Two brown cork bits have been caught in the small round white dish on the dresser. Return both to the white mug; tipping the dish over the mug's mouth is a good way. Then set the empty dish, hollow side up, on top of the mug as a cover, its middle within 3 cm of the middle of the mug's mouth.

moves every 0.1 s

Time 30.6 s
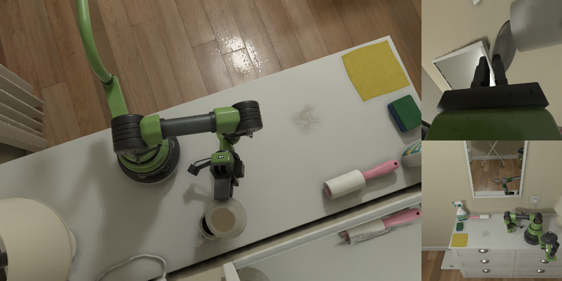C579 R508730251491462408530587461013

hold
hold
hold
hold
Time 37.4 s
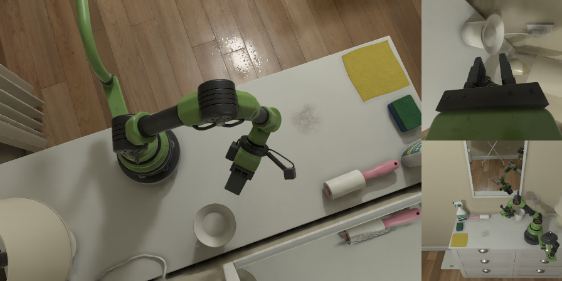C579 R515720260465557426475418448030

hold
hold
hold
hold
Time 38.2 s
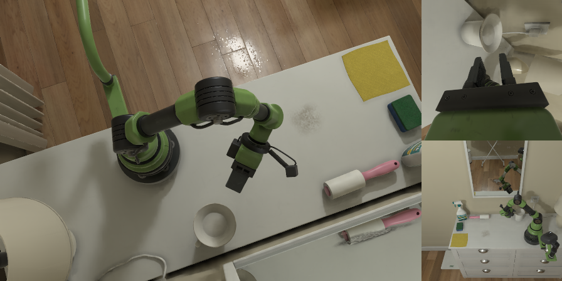C579 R515719260464557426475418449030

hold
hold
hold
hold
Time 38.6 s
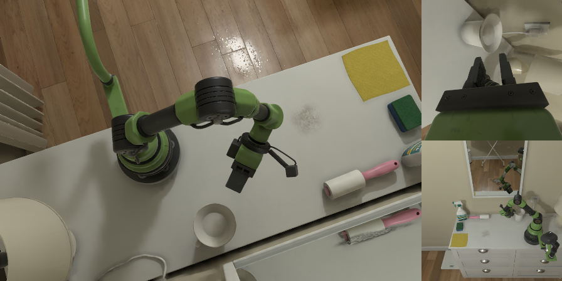C579 R515719260464557426475418449030

hold
hold
hold
hold
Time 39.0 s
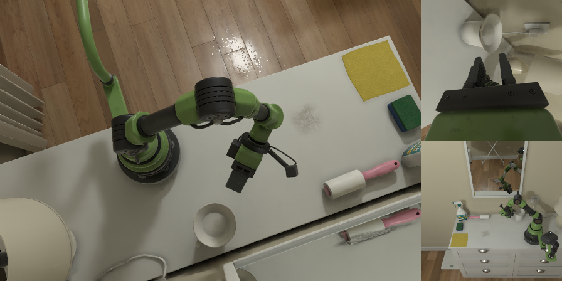C579 R515719260464557426475418449030

hold
hold
hold
hold
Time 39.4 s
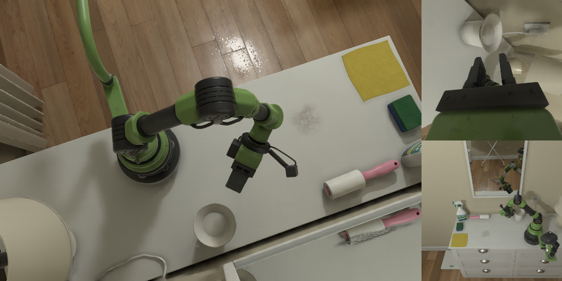C579 R515719260464557426475418449030

done
